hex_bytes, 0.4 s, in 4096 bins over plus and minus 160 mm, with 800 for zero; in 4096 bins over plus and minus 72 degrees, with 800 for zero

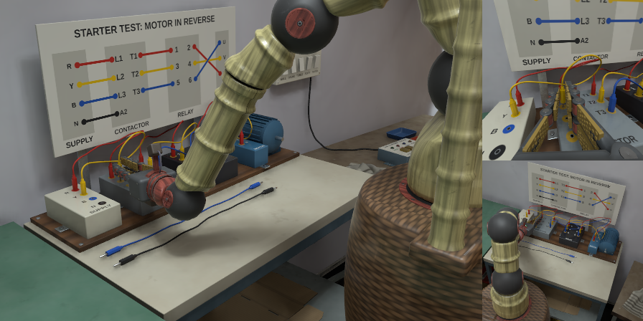R -285 454 1151, -62 6 79, 79 1 62, 11. Base. Camera 561, 0 35 93, 100 1 0

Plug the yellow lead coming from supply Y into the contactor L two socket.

7C77FF801800800800FFF800800800
